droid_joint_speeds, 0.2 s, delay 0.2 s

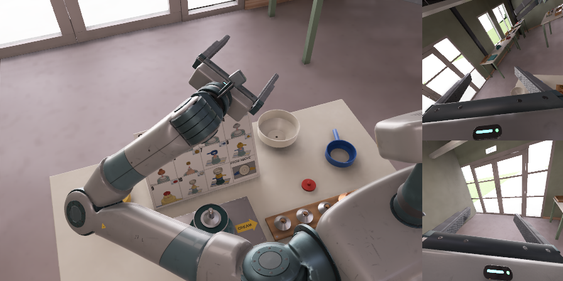R joints 49 61 17 138 -103 87 51, 509 -373 1578, 93 32 -16, 26 -91 -33, 128. L joints 69 36 -26 144 -115 78 16, 507 52 1521, 61 -77 -21, -76 -49 -41, 128. Torso joints 917. Camera -117 435 2130, 58 -26 -77, -43 -90 -2

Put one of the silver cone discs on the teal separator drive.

[-0.12, -0.10, -0.43, -0.09, 0.37, -0.48, -0.66, 0.00, -0.01, 0.00, 0.00, 0.01, -0.01, 0.00, 0.00, 0.00, 0.004]
